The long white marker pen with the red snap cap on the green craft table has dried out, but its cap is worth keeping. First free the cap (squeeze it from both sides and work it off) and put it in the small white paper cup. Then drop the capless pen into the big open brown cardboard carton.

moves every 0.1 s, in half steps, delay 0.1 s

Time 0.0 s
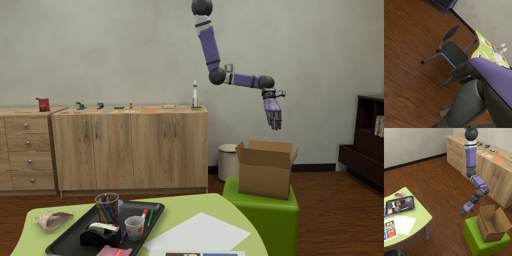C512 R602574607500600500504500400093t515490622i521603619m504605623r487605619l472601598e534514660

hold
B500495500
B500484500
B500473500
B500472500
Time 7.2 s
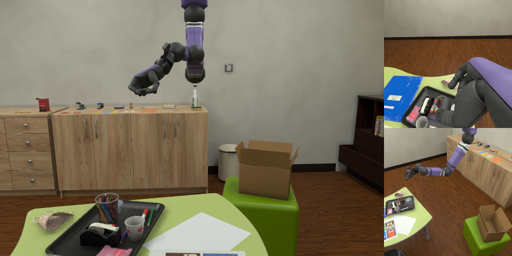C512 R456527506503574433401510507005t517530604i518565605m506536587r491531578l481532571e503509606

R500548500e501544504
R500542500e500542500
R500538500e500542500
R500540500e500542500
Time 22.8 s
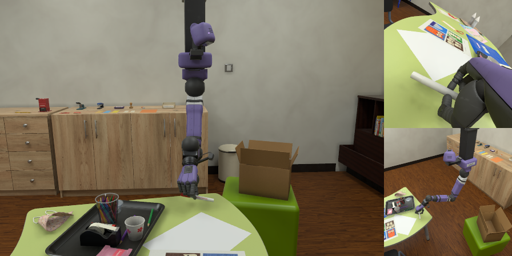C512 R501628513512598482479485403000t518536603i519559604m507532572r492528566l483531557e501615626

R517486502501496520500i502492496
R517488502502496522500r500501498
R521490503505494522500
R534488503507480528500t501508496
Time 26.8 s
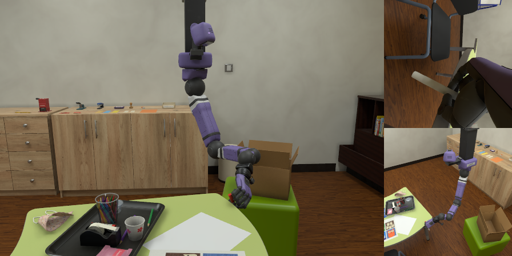C512 R538641519434570473538500408000t518537603i519558603m507533571r492529564l483531557e531610625

R496508501
R497508500
R496510501
R496512501
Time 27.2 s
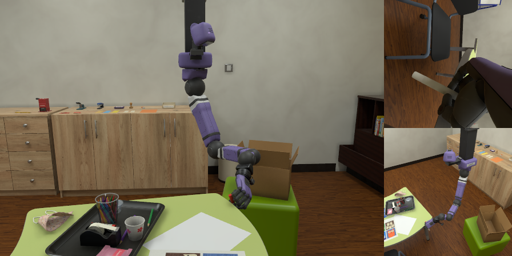C512 R538641519434570473538500408000t518537603i519558603m507533570r492529564l483531556e531610625

hold
R497506500t501516490i503485490
Rt501511494i502489494m500499499r500500498l500500499
Rt501508496i502492496
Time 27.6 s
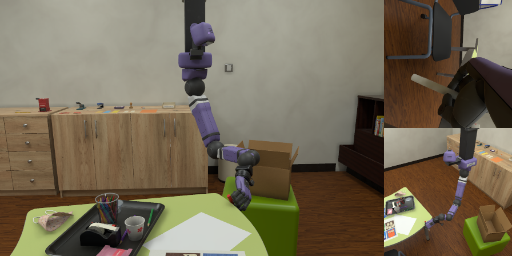C512 R538643519434570473538500408000t518538603i519559603m507533570r492529564l483531556e530610625

Rl501500500
Rl501500501
Rm500501500
R500496500t500507497i500493496
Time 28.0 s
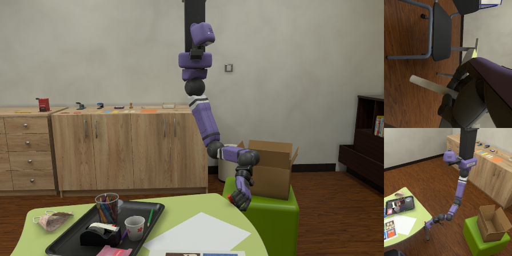C512 R538643519434570473538500408000t518537603i520559604m507532569r492529563l483531555e530610626

R503488500t500506497i500494496
R503478500t500505498i500494497
R503474500i501495497
R504468502501500502500t501504498r499500500
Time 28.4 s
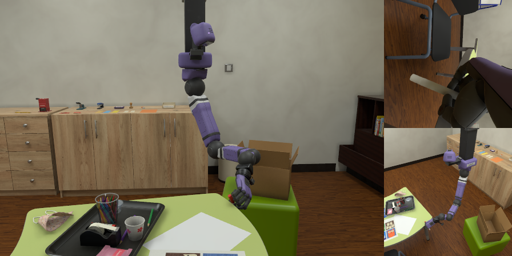C512 R538641519434570473538500408000t518537603i519559604m507533570r492529563l483531556e531610625

R506460501m500500501l500500502
R502448499497502497500i500495497
R496440498491504489500m500500502r500501500l501500503
R489436496483508480500i500496498
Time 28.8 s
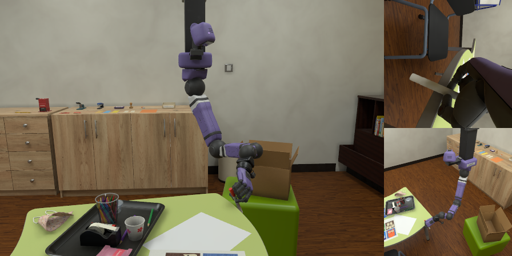C512 R539634520433570473538501408000t518537603i519560604m507533570r492529564l483531556e533608623

R481436493478514471500m500500502
R471444490477518467500r499500500l501500502
R464460488480520467500t500504499
R451480489490516464500m500500501
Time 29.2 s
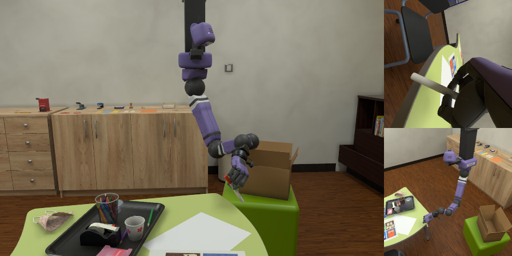C512 R535619518445577468527480406000t518537603i519560604m507532572r492529565l483531558e531609623

R436494486504508461500r500500499
R420500486514502460500
R417502488519498463500
R420504491517500465500
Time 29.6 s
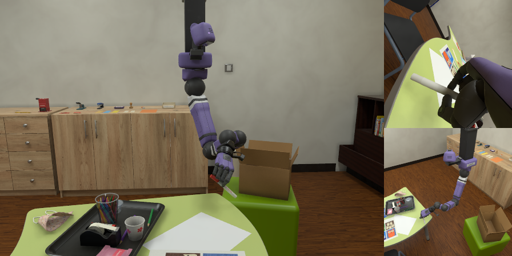C512 R523617516466590472514475404000t517536604i519560604m507532573r492529566l483531558e523610620

R421506490513510468500
R433510491508514475500
R454512492499514480500
R468516496495512481500
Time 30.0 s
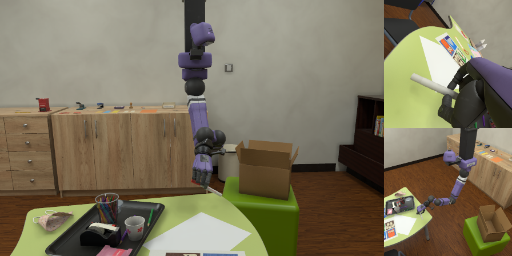C512 R508619514487597482504482402000t517536604i519560604m507532573r492529566l483531558e513610617

R473518499493510482500t501505497i501495497
R479516497497506484500t501506497i501494497m500500499r500500498
R488514495503504485500i501493496m500500498r500500497l501500500
R492512496507502486500t501507496l500500499
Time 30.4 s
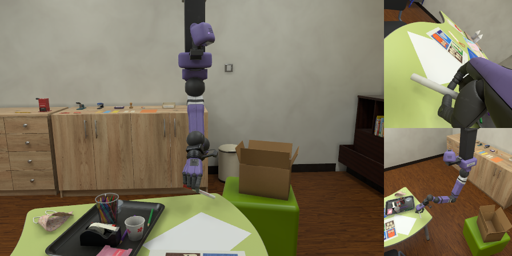C512 R502622513497598480494480402000t518537604i519560604m507532573r492529566l483531558e504614624

R492512496507500486500t501508496i501492496m500500498
R490516498510500487500
R489524499513502487500i502492495
R490530498515506487500l501500500
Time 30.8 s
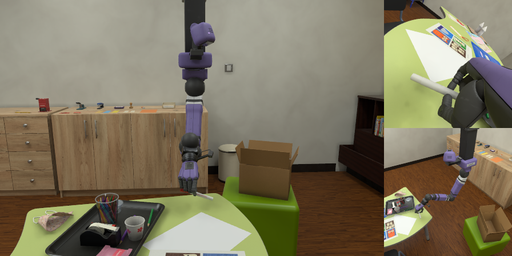C512 R500625513506599486491487401000t518537603i519559604m507532570r492529564l483531557e498613622

R496532498514512488500
R497530500511518491500t501506497i501494497
R501526502508518494500t501503498i500496498
R501524502507514496500t501504498m500500501l501500501
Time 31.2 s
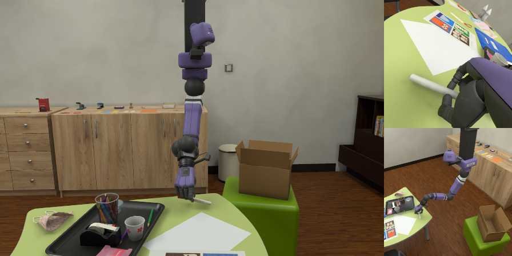C512 R498632513513599494482497402000t518537604i519559604m507532570r492529564l483531557e496612619

R498520501t501506497i501495497
R498516501t501504498i501496498
R497510503m500500501r499500500l501500502
Rm500500502
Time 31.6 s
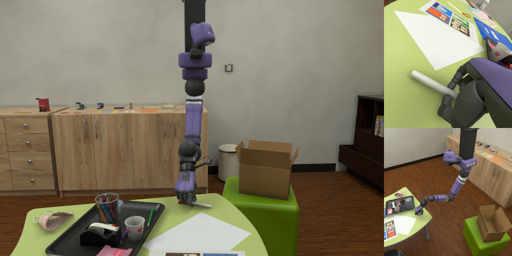C512 R498636513515599497476501403000t518537603i519560604m507532571r492529564l483531557e498613621

R499500498t500504499r499500500l501500503
hold
Rt500503499r500501500l500500502
Rt500502499i500499499r500500499l501500500
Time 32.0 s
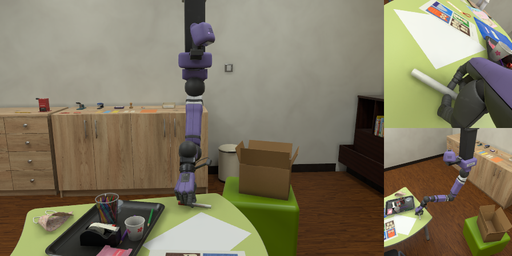C512 R498637513515599497476500403000t518536604i519560604m507532573r492529566l483531559e499613621

Rt500500499i500501500r500500499l500500499
Rt500498499i500502500
Rt501496501i500503500
Rt500495502i499504501
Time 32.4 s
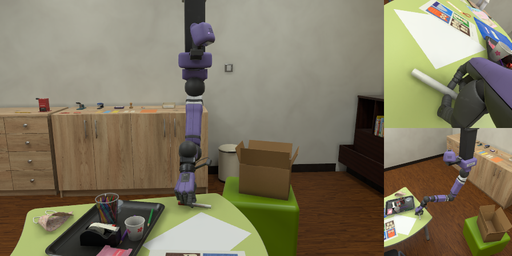C512 R498637513515599497476500403000t518535603i519561605m507532573r492529566l482530558e499613621

Rt500494500i499506501m500501505r500500503l501500504
Rt499495500m499502509r499501505l501500506
Ri499505501m499502510r499501505l500501509
Rm499503508l500501505
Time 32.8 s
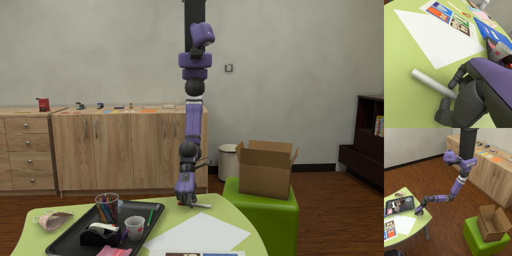C512 R498636513515599497476500403006t518529604i518566605m507533578r492529569l483530561e499613621

Ri499503501m500501503r500501503l500501503
R498496501m500501503r500501503l500501502
R496490501m500501502r500501503l500501502
R486488502i499500500r500501503l500501502
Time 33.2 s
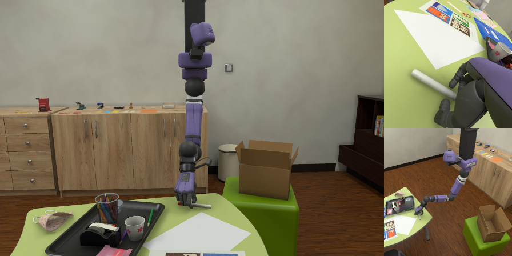C512 R498636513515599497476500403009t518528604i518569605m506535585r492531574l482531566e498613621

R473488505i500498500l500501502
R462492508i500498499r500500502l500501504
R456498510
R464504510l500500501
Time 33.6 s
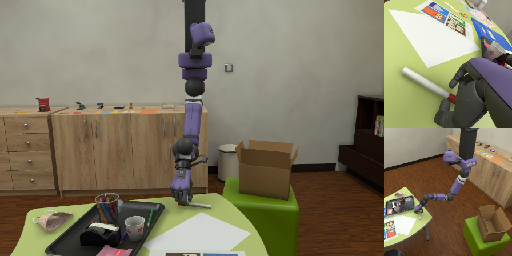C512 R493634514514599497476500403010t518528604i517568606m506536586r492532577l482532569e495612620

R472508507l501500501
R483510504
R491510502
hold
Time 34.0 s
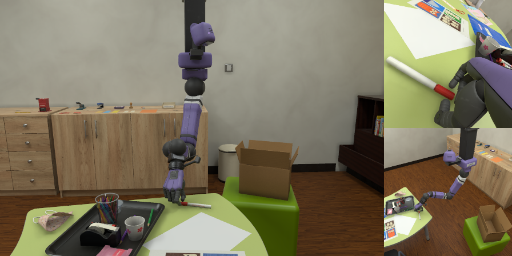C512 R487635516515599497476500403009t518528604i518568605m506536586r492532578l482532571e491612620

hold
hold
R502504499t500502500i500498500
R502508499t500505500i501495500
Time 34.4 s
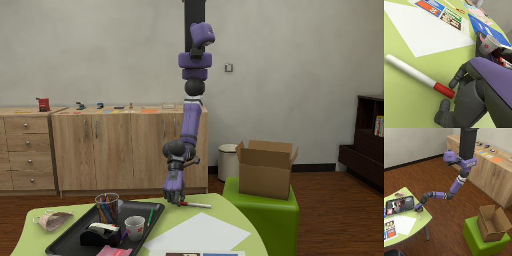C512 R486636516515599497476500403009t518528604i518568605m506536586r492532578l482532571e491612620

hold
Ri501495500
Rt500502500i500495499
Ri500495499
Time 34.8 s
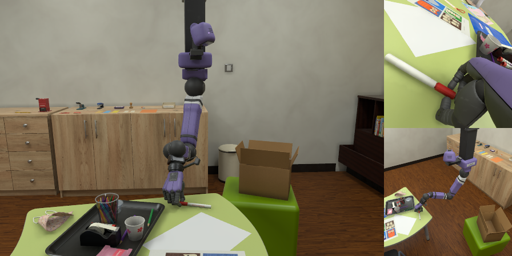C512 R487636516515599497476500403002t518532604i519563605m506536586r492532578l482532571e491612621

R501502502t500498499i500499499
Rt501501499i501497498m500499498r500499497l500500498
R497500503t500505497i501494496m500498496r500499496l501499496
R493498504t500507497i501493496m500498496r500499496l502499496
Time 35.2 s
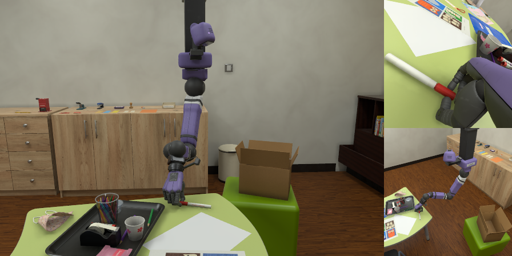C512 R487637516515599497476500403001t518532603i519560604m506536586r492531578l482532570e491612621

R487498503t500507497i501492496m500498496r500499496l502500496
R484498503m500498496r500499496l502500496
R481498503t500505498i501493497m500499496r500499496l501499496
R481498503t500502499i501495498m500499496r500499496l501499496
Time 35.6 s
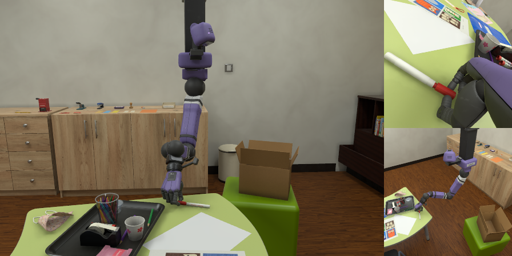C512 R484636517515599497476500403000t518535603i519560604m506533581r492530573l483532564e490612621

R483496504t500501499i501495498m500499496r500499496l500499497
R483490504m500499496r500499496l500500498
R484482503m500500497r500500496
R486478502
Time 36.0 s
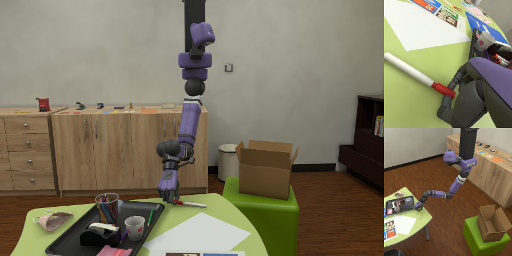C512 R481635518515599497476500403000t518535604i519560605m507532576r492529569l483530560e487611620

R491484502
R497494500
hold
hold
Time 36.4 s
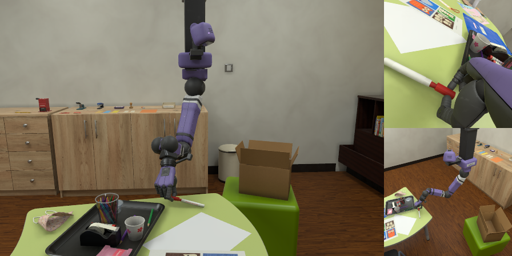C512 R479632518515599497476500403000t518535604i519560605m507532574r492529567l483531559e484609617

hold
R500500500501500504500
R500500500502500509500
R503500500503500510500
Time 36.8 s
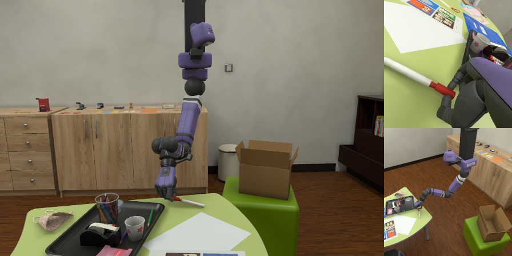C512 R479632518514599497476500403000t518535604i519560605m507532574r492529567l483531559e485609617

R501500502502500509500
R497500503
R494500502500500503500
R488498502
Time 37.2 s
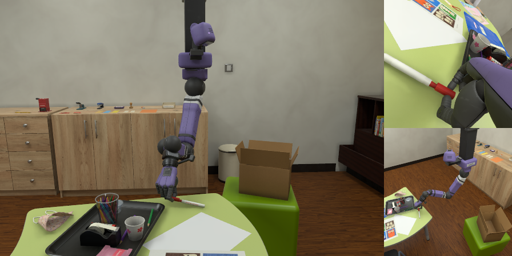C512 R479633518508600499476501403000t518535604i519560605m507532574r492529567l483531559e488611619

R490498503
R487500503
R487502503
R487502503
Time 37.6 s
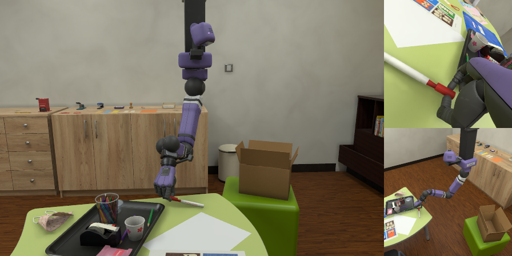C512 R476632518507600498476500403000t518535604i519560605m507532574r492529567l483531559e487611619

R484500503
R484500503
R487500503
hold
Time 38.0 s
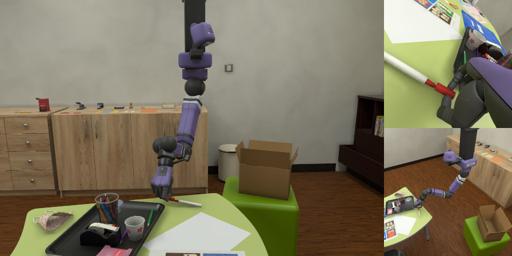C512 R473633519507600498476500403000t518535604i519560605m507532574r492529567l483531559e485610619

hold
R500500500
hold
hold
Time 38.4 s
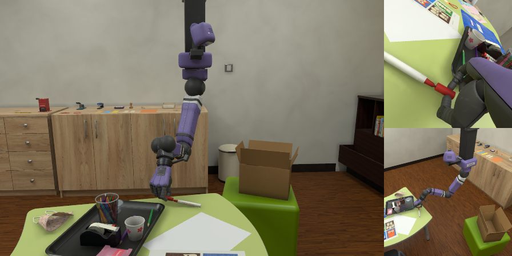C512 R472633519508600498476500403000t518535604i519560605m507532574r492529567l483531559e484610619

hold
R499496493499500506500
R498498494501500510500
R500502503503500510500t499501499i501494496r500500498
R499504508504500507500t499502499i501493496m500500498r500500497e533514517
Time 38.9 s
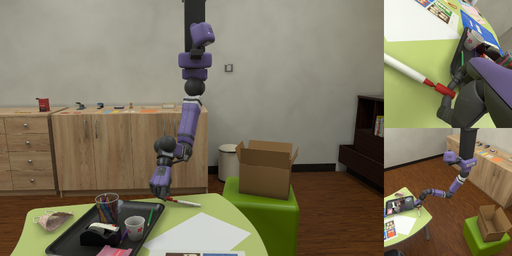C512 R472632518504600499476500403000t518535604i519560605m507532574r492529567l483531559e487611620

R495502507502500506500t499501499i501494497l501500499e527510511
Rt500502499l501500500
Rt500501499
Ri501495497m500500501
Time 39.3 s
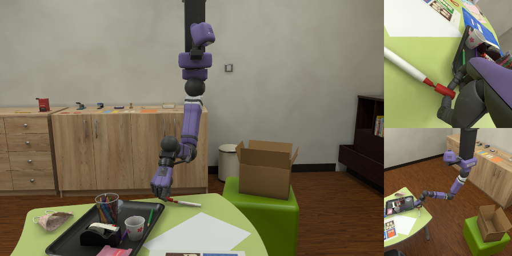C512 R472633519501600501477501403000t517534604i519560604m507532572r492529566l483531558e492613622

Rl500500502
Rr499501499
R499498498498500501500
R498490494496496501500e487496497
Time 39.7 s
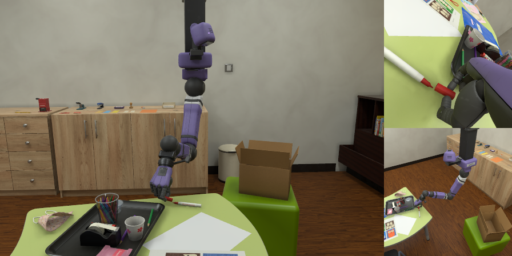C512 R471633520500600501476501403000t518534604i519560604m507532573r492529566l483530559e492613622

R499484493493492501500e474492493
R495484494491490502500t500502498
R498486494493490501500t500503498i501494497m500500499r500500498l501500500
R502486493493490501500i501495497r500500497
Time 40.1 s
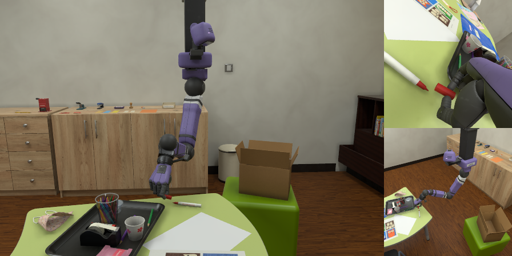C512 R470630518499600496481496402000t518534604i519560604m507532573r492530566l483531559e488612621

R498484491493490501500
R494472477491486502500t500502498i501495498r500500498
R487452459493480504500m500500501r500500499l501501501
R481440440495476512500l501501502
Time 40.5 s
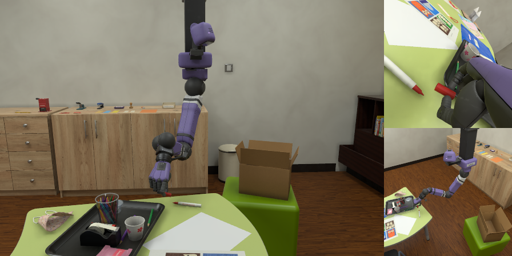C512 R470626516498600490489490401000t518534604i519560604m507532572r492529565l483530558e484609618

R479444431496474527500
R485458435498472535500t499503498i501494496m500500499r499500498l501500501
R487468441502472537500i501493496m500500498l501500500
R483472442505472537500t500504497i502492495l500500499
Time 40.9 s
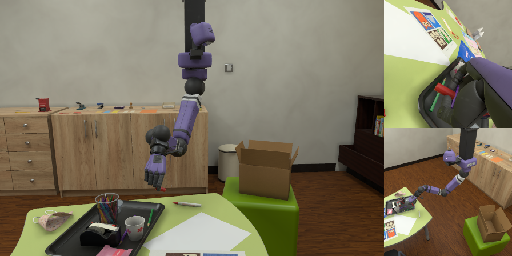C512 R466615503484598486510488401000t518534604i519560605m507532573r492529566l483531559e480601606

R481478440508472538500t501505497m500500498r500500497
R482486437508470538500t501506496i502491495
R480490433505468537500l501500500
R478490427495470535500
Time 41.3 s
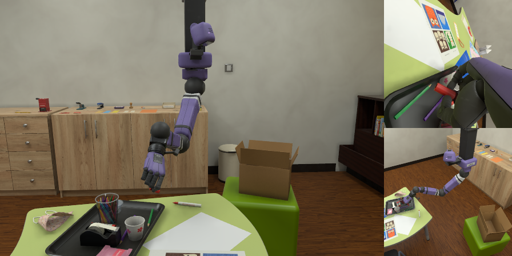C512 R461610489462591486533499405000t518535604i520560604m507532570r492529564l482531557e483593597

R478494427484474534500
R479498434479478531500
R482500444479482528500
R486500462483488520500
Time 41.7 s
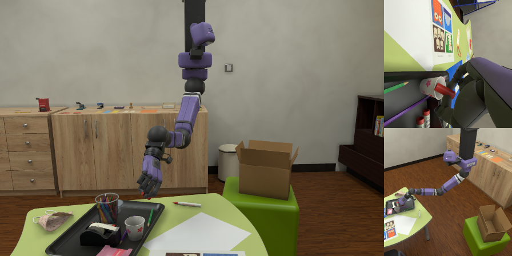C512 R456608474446578470550502414000t518535604i520560604m507532570r492529564l483531557e484586590

R495500481
R497502497497498503500t500504497i500492496l501500500
R500500500t500502498i500495497
Rt499501499i500495498m500500501l501500502
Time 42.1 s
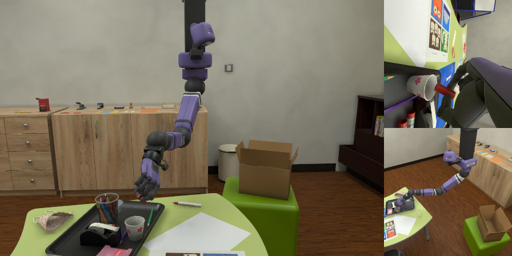C512 R454608468441571461555500416000t518535604i519560604m507532570r492529564l483531557e484584589

R498502491498500501500m500500502r499500500
R491504476497498503500m500500503r499500501l501500503
R487504466497498503500t500501499i501494497
R485506466498498504500
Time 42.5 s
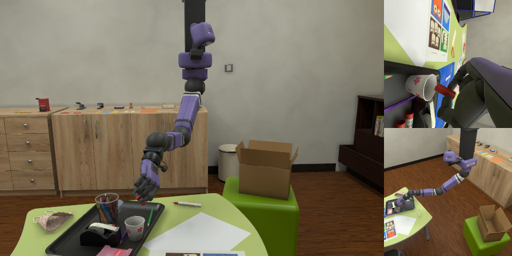C512 R453608466440570460556500417000t517535604i518561605m507532572r492529565l483531558e484583588

R488512471497498505500
R489518475
R493524482
R497528490
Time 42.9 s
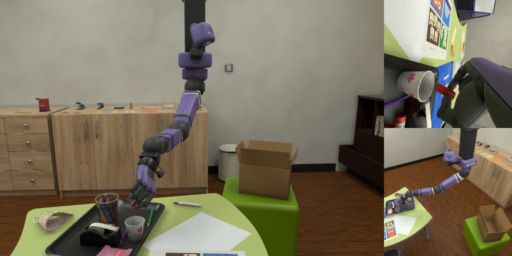C512 R450610460439567458556500417000t518534604i518560605m507532573r492529566l483531559e483575583

R499530498
R501528502
R501522502
R500518500498498501500
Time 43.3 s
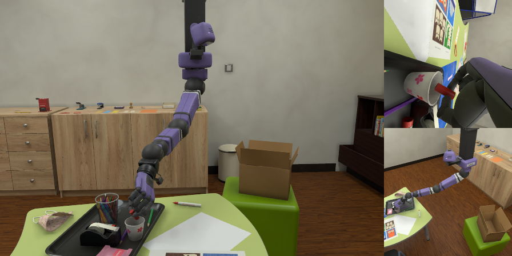C512 R450616458439567458556500417000t518534604i518560605m507532573r492529566l483531559e482572582

R500514500
R500508500500500500500
hold
hold
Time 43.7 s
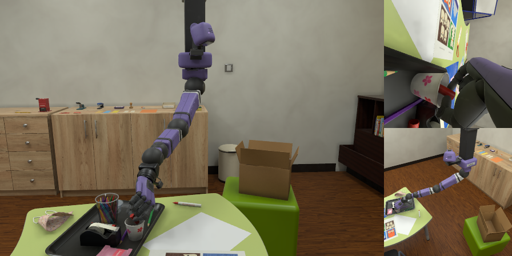C512 R450619458439567457557500418000t518534604i518560605m507532573r492529566l483531559e482572582

Ri501495497m500501501l500500502
Rt500501499i501498499r500500499l500500501
Rt500499500i500501500m500500499r500500499l501500500
Rt500498500i500501500m500499499r501500500l501500500
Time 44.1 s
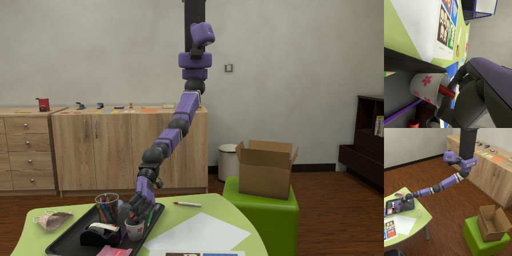C512 R450619458439567458557500418000t518534604i519561605m507533574r492529566l482531559e482572581

Rt500496501i499502500r499500500
Rt500496501i499503500r499500500
Rt500495500i499506501m500501503r499500503l500500502
Rt500497499m500500506r500501507l501499505
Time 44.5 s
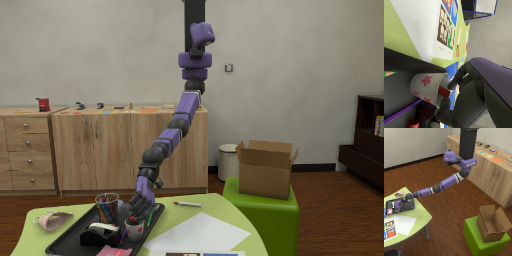C512 R450619458439567458557500418002t518531605i518563605m507532573r492529566l482531559e482572581

Rt500499499i500502500m500503509r500501507l500501508
Rm499503509r500502506l500502506
Rm499503507r500501503l500501504
Rm500501503r500501503l500501504
